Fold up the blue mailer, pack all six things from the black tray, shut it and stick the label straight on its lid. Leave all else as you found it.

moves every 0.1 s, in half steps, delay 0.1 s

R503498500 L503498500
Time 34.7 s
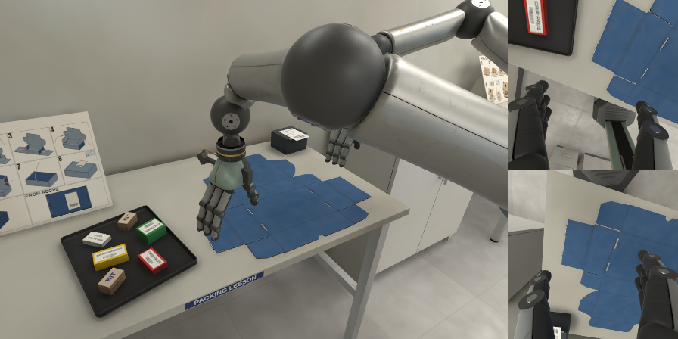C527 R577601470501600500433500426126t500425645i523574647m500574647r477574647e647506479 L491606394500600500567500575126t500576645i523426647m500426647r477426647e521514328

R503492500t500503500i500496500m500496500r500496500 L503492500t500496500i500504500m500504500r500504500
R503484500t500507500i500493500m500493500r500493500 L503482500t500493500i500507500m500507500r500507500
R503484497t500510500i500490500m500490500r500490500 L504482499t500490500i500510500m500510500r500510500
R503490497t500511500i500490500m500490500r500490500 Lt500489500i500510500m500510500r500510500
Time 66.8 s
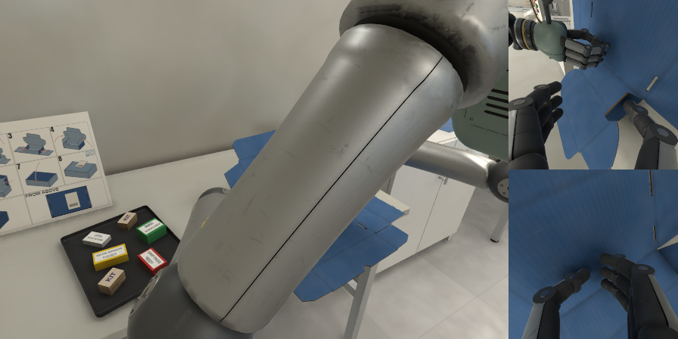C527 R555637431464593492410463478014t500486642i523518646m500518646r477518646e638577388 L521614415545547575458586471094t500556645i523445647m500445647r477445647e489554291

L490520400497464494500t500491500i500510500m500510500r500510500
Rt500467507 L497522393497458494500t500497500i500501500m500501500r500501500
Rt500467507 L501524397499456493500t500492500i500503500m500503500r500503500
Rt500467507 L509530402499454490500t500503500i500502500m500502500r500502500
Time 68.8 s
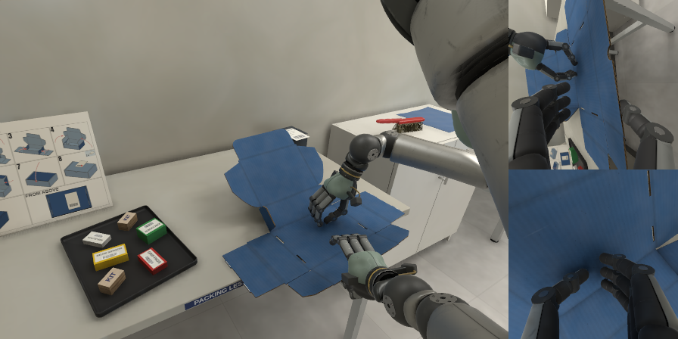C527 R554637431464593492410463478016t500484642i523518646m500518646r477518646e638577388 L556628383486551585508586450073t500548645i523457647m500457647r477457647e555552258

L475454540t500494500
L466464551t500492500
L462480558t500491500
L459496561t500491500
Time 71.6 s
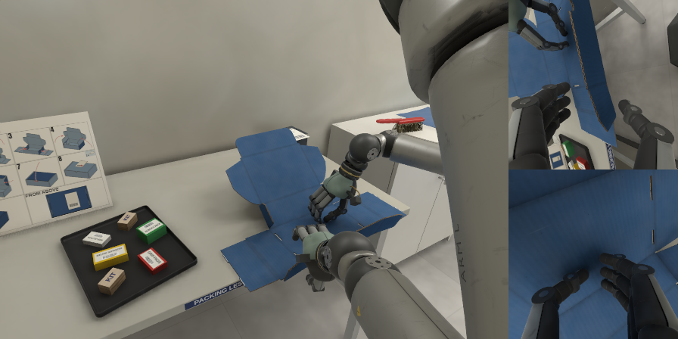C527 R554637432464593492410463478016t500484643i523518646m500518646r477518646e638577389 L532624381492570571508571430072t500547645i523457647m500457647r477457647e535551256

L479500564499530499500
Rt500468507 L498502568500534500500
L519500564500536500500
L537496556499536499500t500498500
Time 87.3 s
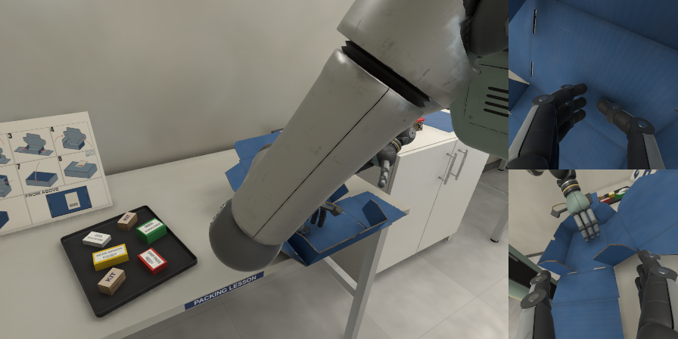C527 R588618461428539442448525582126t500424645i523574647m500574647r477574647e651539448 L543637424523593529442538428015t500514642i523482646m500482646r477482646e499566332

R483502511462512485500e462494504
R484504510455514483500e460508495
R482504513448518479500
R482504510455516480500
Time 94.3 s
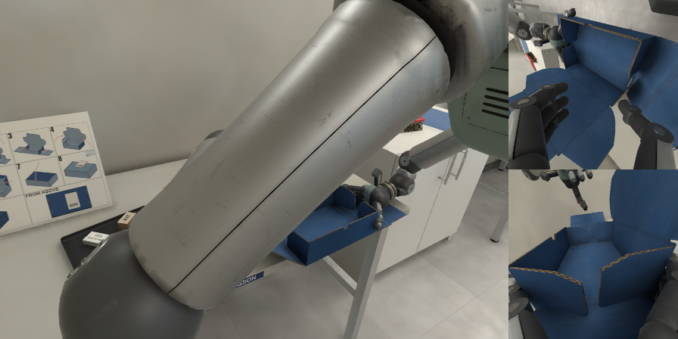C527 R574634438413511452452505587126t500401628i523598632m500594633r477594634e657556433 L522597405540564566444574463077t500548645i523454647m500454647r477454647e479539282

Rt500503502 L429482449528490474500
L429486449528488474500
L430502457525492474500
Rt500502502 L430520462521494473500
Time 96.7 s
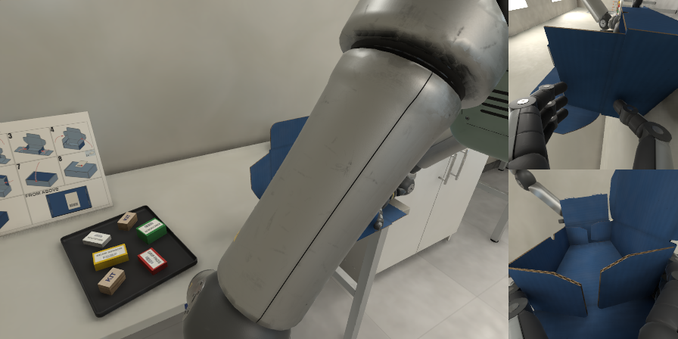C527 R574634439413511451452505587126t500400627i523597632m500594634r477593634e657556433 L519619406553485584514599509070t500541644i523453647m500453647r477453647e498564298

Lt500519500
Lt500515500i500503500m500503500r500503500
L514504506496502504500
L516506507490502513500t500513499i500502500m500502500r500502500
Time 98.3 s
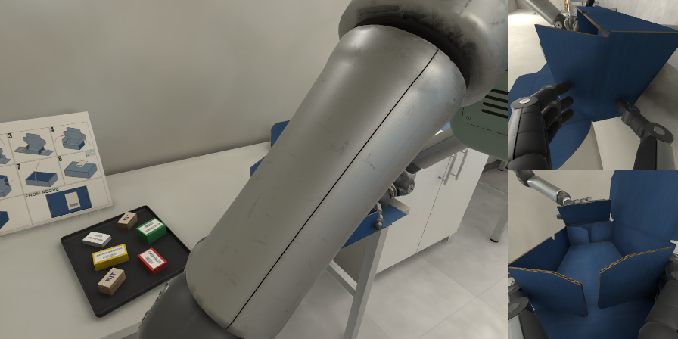C527 R574634438413511451452505587126t500400628i523597632m500594634r477593634e657556433 L524622410553528580473595484064t500544645i523457646m500462647r477462647e491556289

L507502504489498520500t500495500i500505500m500503500r500503500
Rr500498502 L507502504487498521500t500495500i500501500m500502500r500502500
L509502503489498523500t500497500i500501500
L509500503487498524500t500495500i500502500m500502500r500502500
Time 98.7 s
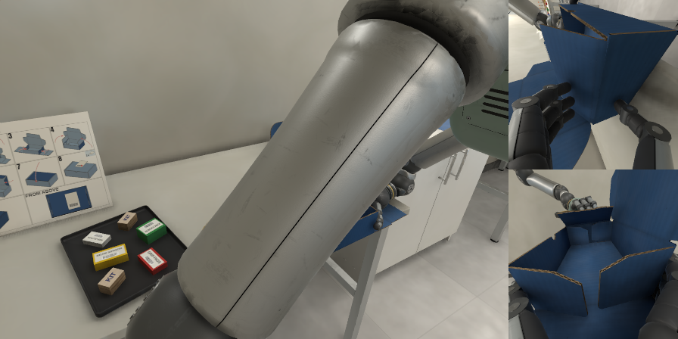C527 R574634438413511451452505587126t500401628i523597632m500594633r477593634e657556433 L525622411548541578462589477059t500541645i523459646m500464647r477464647e490554289

L509502503487496524500
L507502504489496526500
L510504504486496528500t500495499i500505500m500503499r500503499
L511504506485496533500t500495499i500505500
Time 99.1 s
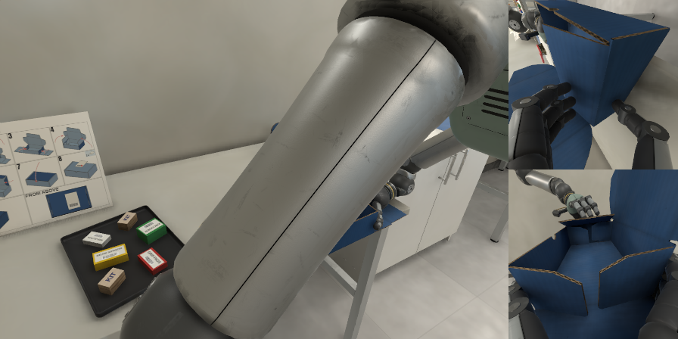C527 R574634438413511452452505587126t500401628i523597632m500594634r477594634e657556433 L526623411538555575447579469054t500538645i523459646m500466647r477466647e490554288

L509504506485496535500t500495500m500503500r500503500
Rt500502502m500498502r500496503 L509502506485496535500t500495500i500504500
L509504506486494537500t500495500i500504500m500502500r500502500
L509506506487494538500i500505500m500502500r500502500
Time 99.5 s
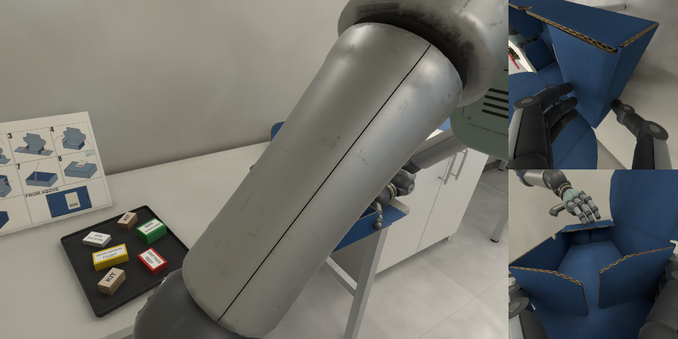C527 R574634438413511452452505587126t500401628i523597632m500594634r477594634e657556433 L527624412521570568431560459049t500536645i523462646m500469646r477469646e491556291

L507508507487496538500t500495499m500502500r500502500
L506508506490496538500t500495499m500502500r500502500
L504508504493494538500t500495499
L504510504493494538500
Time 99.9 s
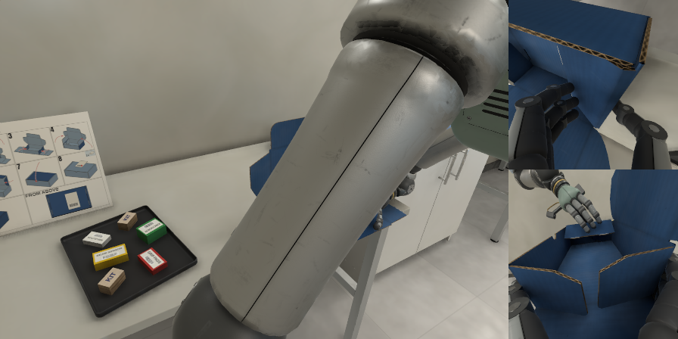C527 R574634438413511452452505588126t500401628i523597632m500594634r477594634e657556433 L528626414498578563419536453047t500535644i523464646m500471646r477471646e497562295

L501510501492496537500t500494499
L500510500495498534500t500493499m500501500r500501500
Ri500497502m500497501r500496502 L497508500497498534500t500492499i500504500m500502500r500502500
L496508499500498531500t500491499i500505500m500503500r500503500
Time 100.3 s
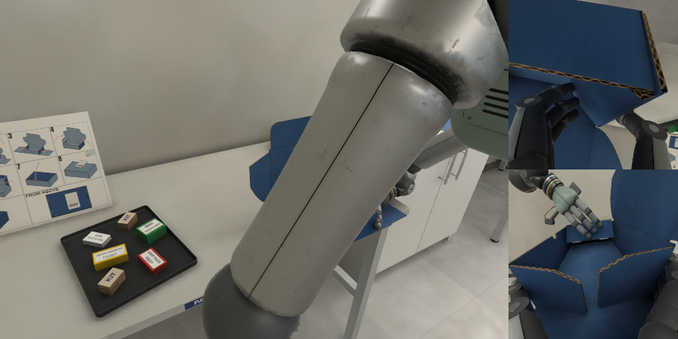C527 R574634438413511452452505588126t500401628i523597632m500594634r477593634e657556433 L528628414476577559414511450045t500534644i523465646m500472646r477472646e502567305

L494506497500498528500t500491499i500506500m500504500r500504500
Rt500503502i500497502m500497502r500495503 L494504497500498528500t500490498i500506499m500504499r500504499
L491504497504498518500t500490498i500507499m500505499r500505499
Ri500497502 L490504496509498506500t500489498i500508499m500505499r500505499
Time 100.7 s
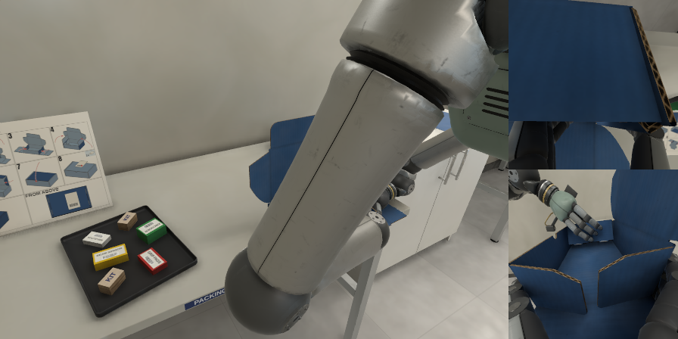C527 R574634439413511452452504588126t500401628i523596632m500593634r477593634e657556433 L527629414460570559414493450036t500529644i523468646m500475646r477475646e507571315

Rt500503502 L490504493511500500500t500489498i500508500
Ri500497502 L491504494513500499500t500490497i500509499m500504499r500504499
Rr500495503 L493504496511500497500t500490498i500510499m500505500r500505500
L493502496511500497500t500490497i500510498m500505499r500505499
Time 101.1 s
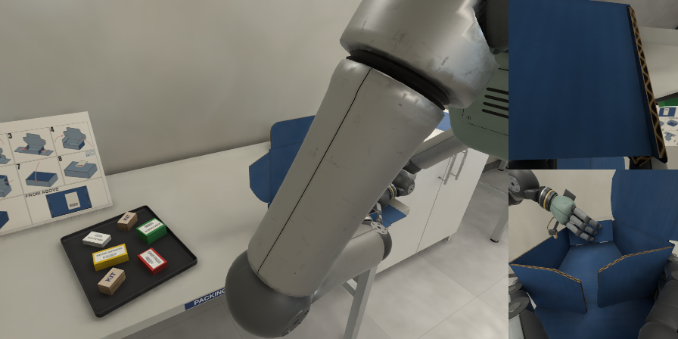C527 R574634439413511452452504588126t500402629i523595633m500593634r477592635e657556433 L525629413459564565414497449024t500522643i523473646m500481645r477481645e505570312

L494500497511500494500t500490497i500510498m500506499r500505499
L497500497508502491500t500490497i500509498m500507498r500505499
L500500497504502490500t500489497m500507498r500505499
L501498499504500490500t500489497i500506499m500507498r500505499
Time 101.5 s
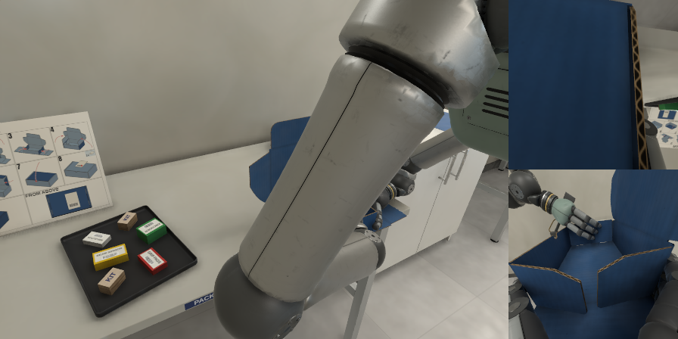C527 R574634439413511452452504588126t500402629i523595633m500593634r477592635e657556433 L524629413462561569414504449015t500517642i523480645m500485645r477486644e502568309

L501498499507500490500t500489497m500507498e483490497
L503496500507500490500t500488496i500505499m500509498r500505499
L503496500506500489500t500487495r500506498
L503496500506502489500t500486495i500506499m500509498r500508498
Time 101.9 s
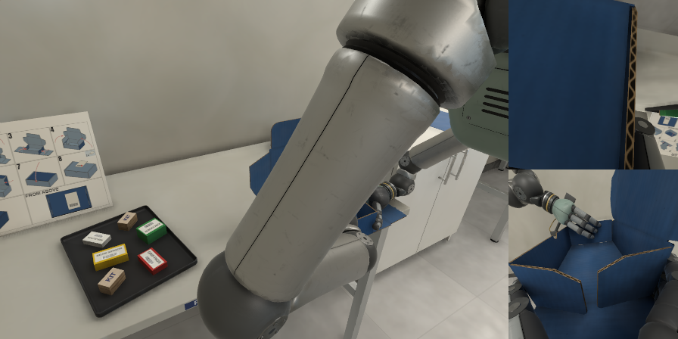C527 R574634439413511452452504588126t500402628i523595633m500593634r477592635e657556433 L524629413466561571415513449010t500515642i523485644m500487645r477488644e499566307

Lt500485494i500505499m500508497r500509497
L503498503503500497500t500484494i500505499m500508497r500510497
Lt500484493i500504499m500508497r500512496
Lt500484494m500507498
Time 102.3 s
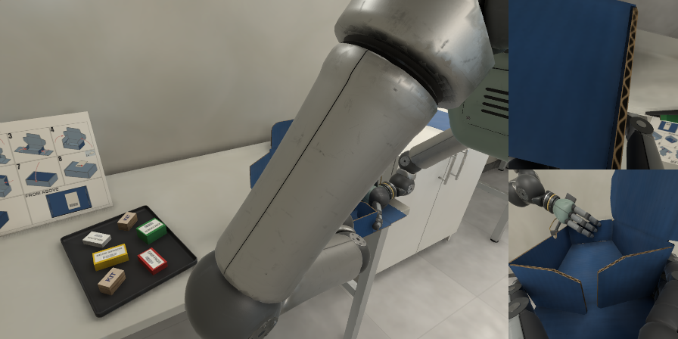C527 R574634439413511452452504588126t500402628i523595633m500593634r477592635e657556433 L523629413469561573415517449005t500513642i523490643m500491644r477488645e497565306

L506496503499500499500t500486495m500506498r500511496
L504500507484502496500t500494498i500499500m500502499r500504498
Ri500499501m500497502 L500506511465506493500t500500499m500500499r500499500
L499510513453508493500t500500499i500498500m500499499
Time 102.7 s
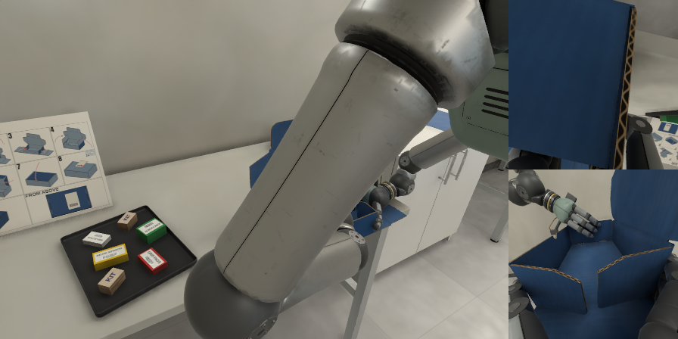C527 R574634439413511452452504588126t500402629i523595633m500593634r477592635e657556433 L523629413470567568415514449005t500514643i523492643m500492644r477489645e495564308

Ri500498501 L497508511452508495500t500500499i500498500m500498500r500498500e518512504
L496506510455506495500t500499499i500498500r500498500e561534493
L496510504459502493500t500500499i500497500m500497500r500497500
Ri500499501 L496512501462500496500t500502499i500496500m500495500r500495500
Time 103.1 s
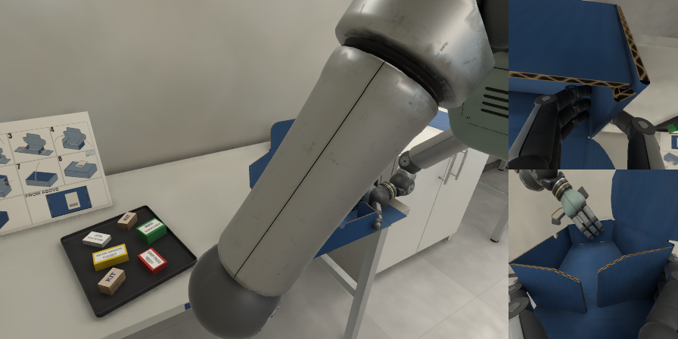C527 R574634439413511452452504588126t500402629i523595633m500592635r477592635e657556433 L523631415476586546413502451010t500517643i523489643m500489644r477488645e499566309

L497514500465500496500t500503501i500493503m500494502r500496502
L497512503470500496500t500505502i500493503m500495502r500501502
L499508499479498496500t500505502i500494503m500496502r500502501
L499502499490498496500r500504500
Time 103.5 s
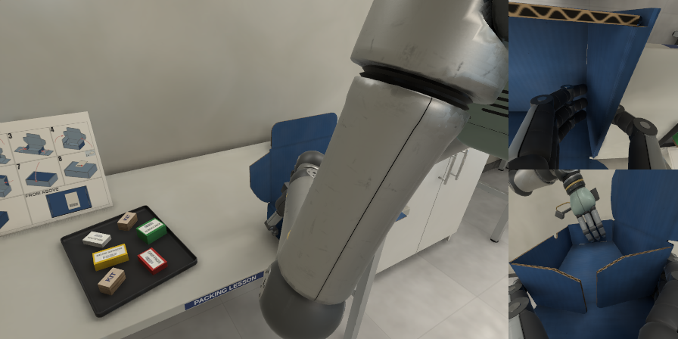C527 R574634439413511452452504588126t500402629i523595633m500592635r477592635e657556433 L523635415479595522413492452019t500520643i523482645m500483646r477483646e518575314

L497500497497500494500t500497500i500501500m500501500r500502499
L497498497501500496500t500487496i500507498m500507498r500507498
L499498499503500497500t500479491i500512496m500511496r500511495
L499496499504500496500t500480491i500511496m500511496r500512495
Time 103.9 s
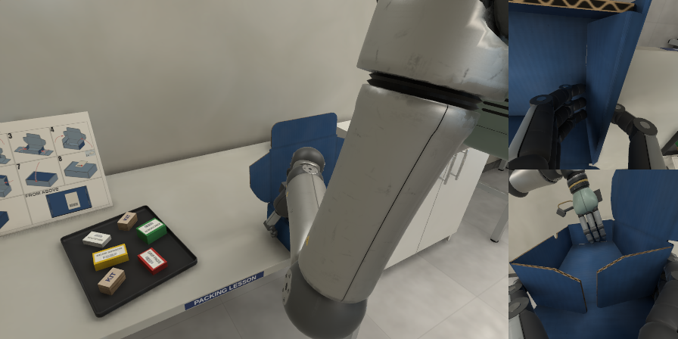C527 R574634439413511452452504588126t500402629i523595633m500592635r477592635e657556433 L522635415483597518413493452019t500519644i523481646m500483646r477485646e523576315

L500496500504500493500t500483492i500509497m500510497r500512496
L504496501506500491500t500486494i500506499
L504496501506500491500
L503496503506500491500t500485494m500507498r500510497
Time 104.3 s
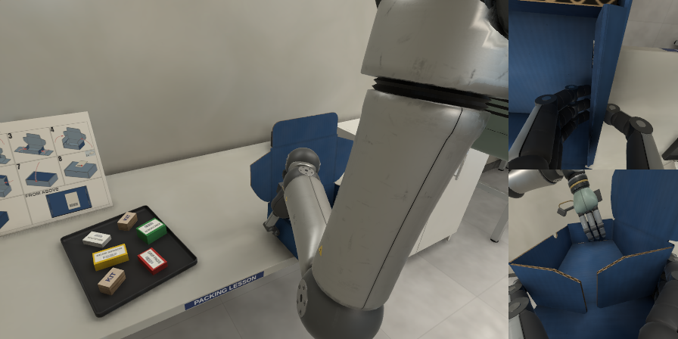C527 R574634439413511452452504588126t500402629i523596633m500592635r477592635e657556433 L522635414487597520412498452004t500512641i523489644m500490644r477490645e529577313

L501496501506500491500i500505498r500510496
L501494501507500490500t500484493i500506498r500511496
L503496503507500490500m500508497
L503496503506500491500t500484493i500507498r500512495
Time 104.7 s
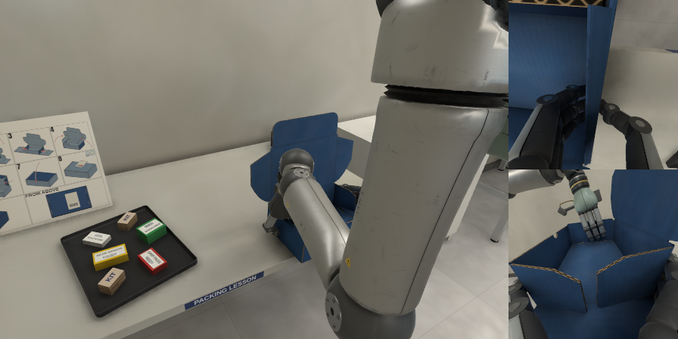C527 R574634439413511452452504588126t500402629i523596633m500592635r477592635e657556433 L522634414494597524412506452004t500512642i523490644m500490645r477490646e538578312

L503496503506500491500
L503496503504500493500
hold
hold
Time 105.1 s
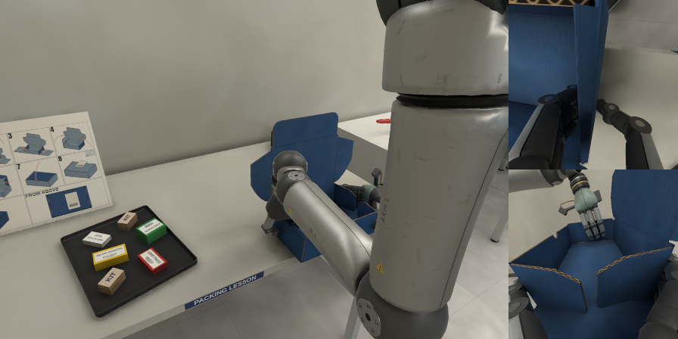C527 R574634439413511452452504588126t500402629i523596633m500592635r477592635e657556433 L522634414500596526413513452004t500512642i523491645m500490645r477490646e547578313

L503494506514498514500t500488495i500504498m500506498r500509496e442498454
L506492506528498528500t500497499i500501499m500502499r500503499e375488421
L508494500533498532500t500501500i500499500m500499500r500500499e353476436
L508494500531498531500r500499500e377472474
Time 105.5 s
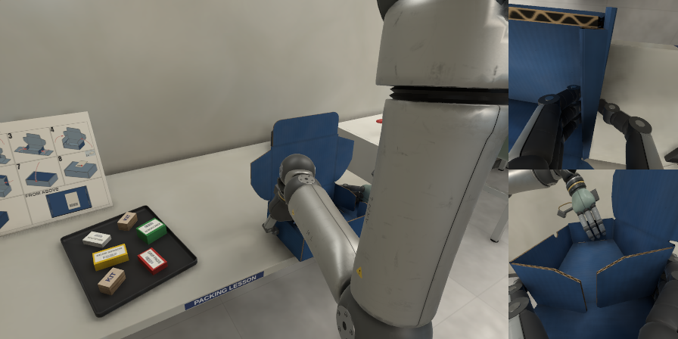C527 R574634439413511452452504588126t500402629i523596633m500593634r477591635e657556433 L522633415487592538412507453005t500514643i523491644m500490645r477490646e527575302

L506494500530498530500
L503492500531498525500i500499500
L501490499533500521500
Ri500497502 L501488499534500520500t500495498
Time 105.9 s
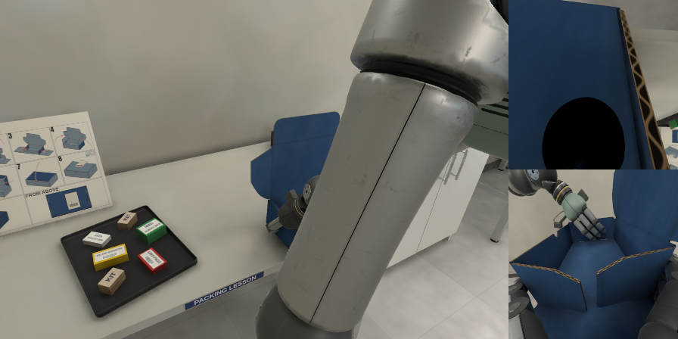C527 R574634439413510452452504588126t500402629i523596633m500593634r477591635e657556433 L522632416469577556412500452010t500516644i523489645m500489645r477489646e514572301

L500488497533500518500t500502501i500496502m500499501r500501500
L501492499520500511500t500503501m500498501r500504500
Ri500498501
Rm500497502 Lr500504500
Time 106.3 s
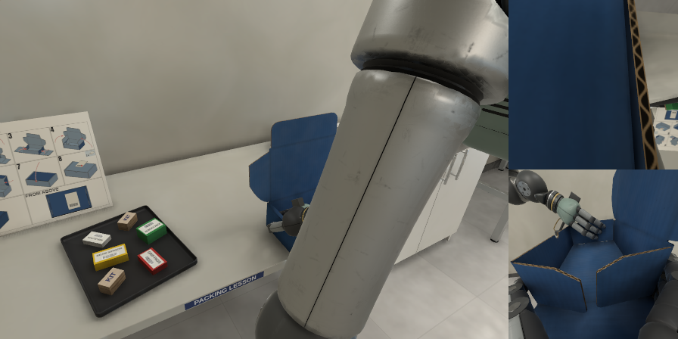C527 R574634439413511452452504588126t500403629i523595633m500592635r477592635e657556433 L522630416463562569412500452014t500519644i523484647m500487646r477491646e515572300

Lr500499500
Lt500495499i500503499m500502499r500501499
Lt500490497i500506498m500505498r500504498
Ri500501500 Lt500487495i500508497m500507497r500507497
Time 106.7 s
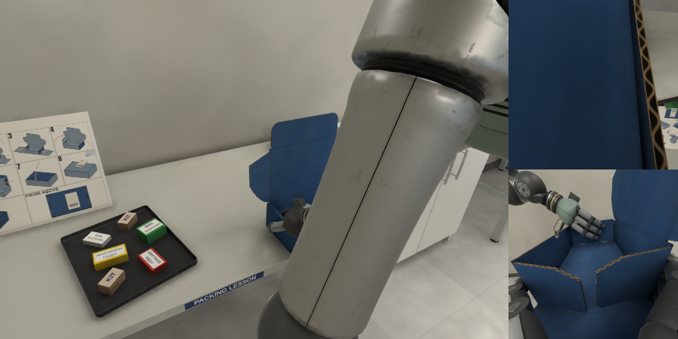C527 R574634439413511452452504588126t500403629i523594633m500592635r477592635e657556433 L522630416462562569412500452015t500519645i523484647m500487646r477491647e515572300

L499500499t500489496
Ri500500501 L500508500t500490496m500505499r500507497
Ri500498502 L501516499i500501500r500507497
L501524499i500502500m500501500
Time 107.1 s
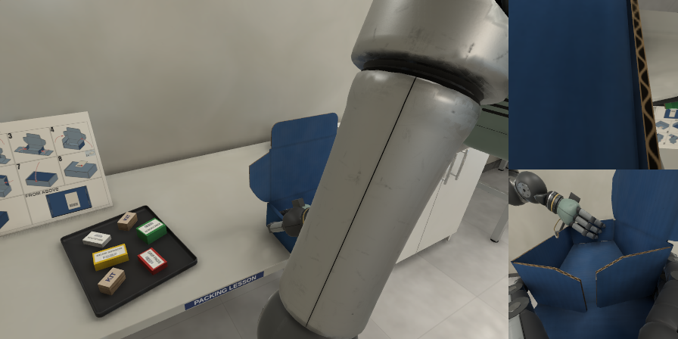C527 R574634439413511452452504588126t500403629i523596633m500592635r477592635e657556433 L522630416462562569412500452006t500516644i523490644m500492645r477493646e515572300

Ri500497502 L501532499r500506498
L500538497m500502500r500505499
L500540497
Ri500498501 L499538496t500489496m500502499
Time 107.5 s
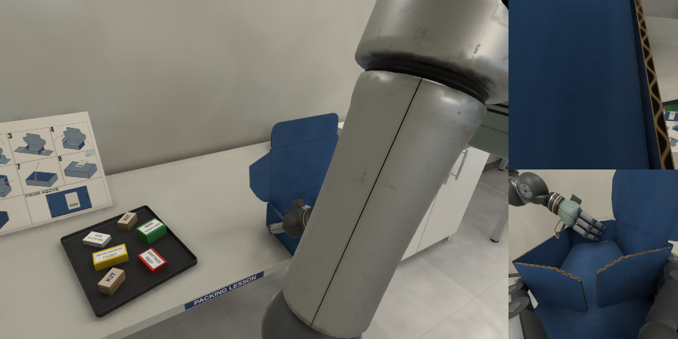C527 R574634438413511452452504588126t500403629i523596633m500592635r477592634e656556433 L522632416462565566413500451007t500517644i523492645m500493645r477494645e516572301

hold
hold
L496526496513508504500
hold
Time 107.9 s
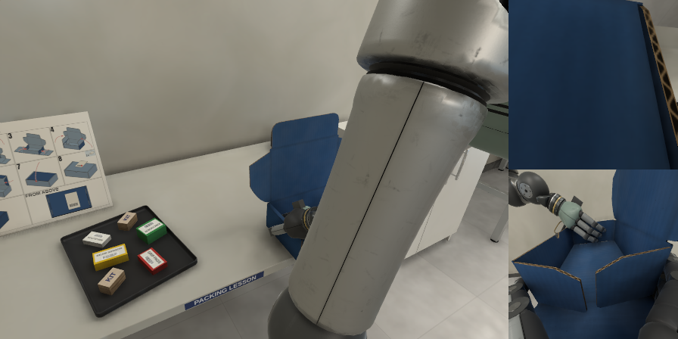C527 R575634438413511452452504588126t500403629i523595633m500592635r477592635e656556433 L522633416461566564414499449007t500519644i523492644m500494644r477495645e518573302

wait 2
Rm500497502 L493518496t500493498r500502499
L493510496513510504500t500499500r500501500
L491500494t500501500i500499500m500499500r500499500
L490494493514510503500i500497502m500496503r500498501
Ri500498501 L489488494t500499500i500500502m500495503r500498501
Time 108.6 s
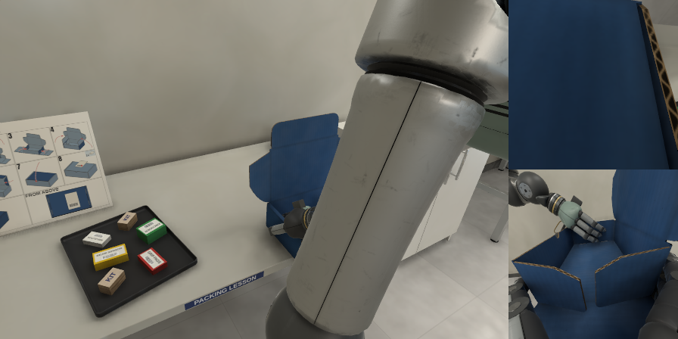C527 R574634438413511452452504588126t500403629i523595633m500591635r477592635e657556433 L522633416462565565413499451010t500521645i523492645m500493644r477494646e516572301

Rt500502502i500497501r500495503 L491488494510508501500t500494499i500499501m500499501r500501500
Rt500503502i500497501m500498501r500494503 L494490494508506497500t500485495i500507497m500505498r500507497
Ri500498501 L499496496507504496500t500478490i500513493m500510495r500512494
Rt500503502 L499498496507502496500t500478489i500514493m500511495r500514493
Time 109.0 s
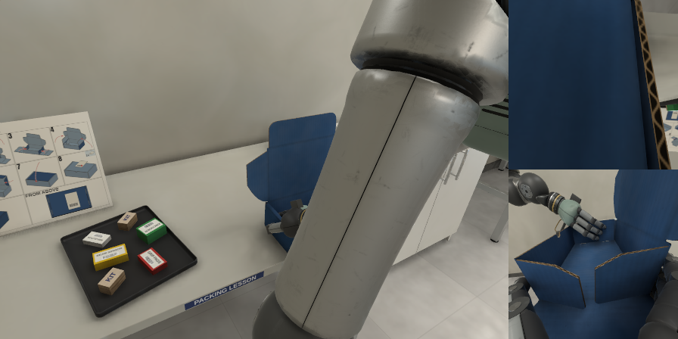C527 R574634438413511452452504588126t500403630i523592634m500591636r477591635e657556433 L521631416464563569412501453011t500519645i523489646m500491646r477493647e514571299

Ri500500501r500496503 L500496497506502494500t500478489i500509496r500515493
Rt500502502m500499500 L500496497506504494500t500479490i500506498
Ri500499501 L500496497506504497500m500506498
Ri500497502 Lr500515493
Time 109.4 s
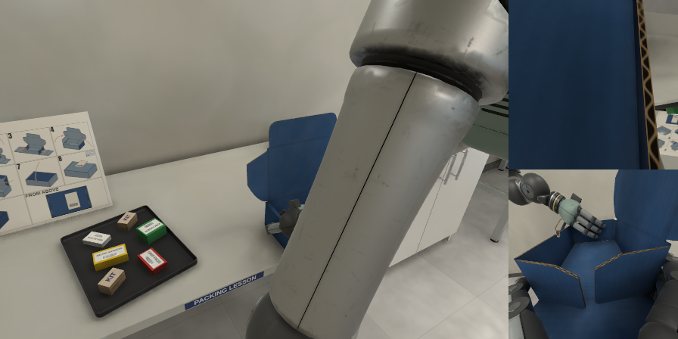C527 R574634438413511452452504588126t500403630i523593634m500590636r477591635e657556433 L521630416467563570412505453004t500517644i523496644m500495644r477494646e512570297

hold
Ri500498501m500500501
Rm500501500r500496502
Rr500497502
Ri500499501
Rt500501501r500498501 Lt500480491i500505498m500505498
Ri500499500r500499501 L501508499t500483493i500504499m500503499r500514494
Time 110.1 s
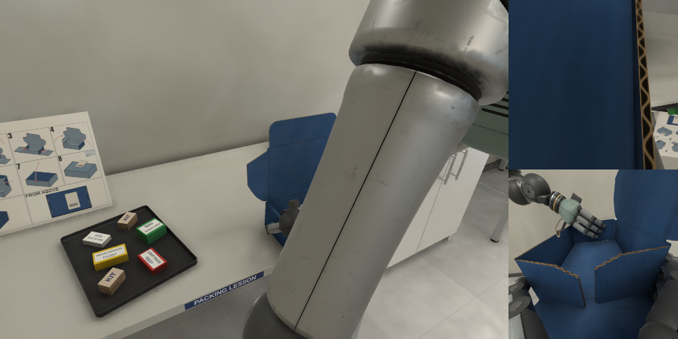C527 R574634438413511451452505587126t500403630i523593634m500591635r477592635e656556433 L521630416467563570412506454004t500517644i523496644m500495645r477494646e512570297

Ri500499500 L500516500504502501500t500484494i500503499r500513494
L500522500503502503500t500485494i500502499m500502499
Ri500501500r500498501 L499530501501502504500i500501499m500503498r500508496
L499538501t500486495r500508497
